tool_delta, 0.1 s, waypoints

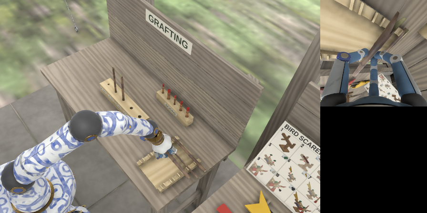R 94 1219 713, 38 92 13, 73 -38 57, 9, tips 0 -22 147, 7 5 145, -6 5 145. Base. Camera 2067, 3 78 63, 100 -4 0

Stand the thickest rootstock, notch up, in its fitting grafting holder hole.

R530514466487512525491t500511495i497491497m504492496
